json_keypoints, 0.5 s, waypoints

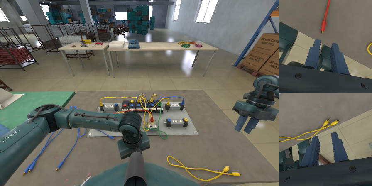R 322 -469 199, -33 11 -94, -30 -95 0, 24. L 251 9 118, -14 -5 -99, 32 -95 0, 21. Base. Head -2 39. Camera 115 -2 585, 78 -2 -63, -3 -100 0
{"right": {"points": [361.3, -481.9, 311.7, 328.7, -448.1, 199.1, 315.4, -490.1, 199.0]}, "left": {"points": [268.5, 15.1, 236.7, 257.7, -10.6, 118.2, 244.5, 28.4, 118.1]}, "base": [0.0, 0.0, 0.000], "head": [-0.029, 0.682]}

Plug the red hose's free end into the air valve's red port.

{"right": {"points": [361.5, -481.8, 311.3, 328.9, -448.0, 198.7, 315.5, -490.1, 198.6]}, "left": {"points": [273.1, 25.5, 183.1, 250.2, -5.3, 67.6, 235.0, 32.9, 67.7]}, "head": [-0.028, 0.682]}
